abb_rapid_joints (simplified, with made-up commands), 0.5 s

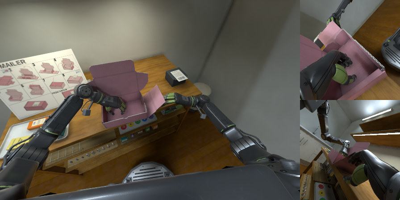R joints 21 36 -25 74 135 -77 -98, 440 -145 843, 7 83 -56, 4 56 83, 48, tips 15 17 124, 21 79 125, 4 82 125, -12 81 122, -28 83 110. L joints 37 36 -37 95 78 -81 -52, 449 143 818, 2 0 -100, -5 100 0, 37, tips 15 -20 125, 21 -73 126, 4 -72 125, -12 -72 121, -27 -74 109. Torso joints 398. Base. Head -7 52. Camera 95 -10 1361, 62 -7 -78, -12 -99 0
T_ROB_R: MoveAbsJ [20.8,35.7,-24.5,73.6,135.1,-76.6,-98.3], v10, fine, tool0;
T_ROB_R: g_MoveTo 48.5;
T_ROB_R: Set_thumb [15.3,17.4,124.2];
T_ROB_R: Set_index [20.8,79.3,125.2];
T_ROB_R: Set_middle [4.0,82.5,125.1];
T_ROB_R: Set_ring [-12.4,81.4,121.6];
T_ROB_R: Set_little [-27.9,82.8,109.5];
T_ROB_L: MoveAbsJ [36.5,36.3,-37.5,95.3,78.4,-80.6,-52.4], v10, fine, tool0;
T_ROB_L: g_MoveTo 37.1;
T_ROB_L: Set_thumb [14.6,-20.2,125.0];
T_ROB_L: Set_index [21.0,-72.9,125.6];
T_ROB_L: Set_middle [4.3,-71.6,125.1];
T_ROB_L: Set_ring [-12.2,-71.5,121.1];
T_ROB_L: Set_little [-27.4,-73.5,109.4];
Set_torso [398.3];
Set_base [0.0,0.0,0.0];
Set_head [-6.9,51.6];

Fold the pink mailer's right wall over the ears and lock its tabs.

T_ROB_R: MoveAbsJ [30.3,33.6,-29.9,77.4,129.4,-75.4,-87.7], v150, fine, tool0;
T_ROB_R: g_MoveTo 50.0;
T_ROB_R: Set_thumb [15.3,14.3,124.2];
T_ROB_R: Set_index [20.8,79.8,125.2];
T_ROB_R: Set_middle [4.0,78.7,125.1];
T_ROB_R: Set_ring [-12.4,79.8,121.6];
T_ROB_R: Set_little [-27.9,82.6,109.5];
T_ROB_L: MoveAbsJ [35.8,36.2,-37.8,94.4,78.1,-80.0,-53.4], v20, fine, tool0;
T_ROB_L: g_MoveTo 19.0;
T_ROB_L: Set_thumb [14.7,-26.5,123.9];
T_ROB_L: Set_index [21.1,-69.4,125.1];
T_ROB_L: Set_middle [4.3,-71.8,125.2];
T_ROB_L: Set_ring [-12.2,-71.7,121.2];
T_ROB_L: Set_little [-27.0,-73.3,109.4];
Set_base [0.0,0.1,0.0];
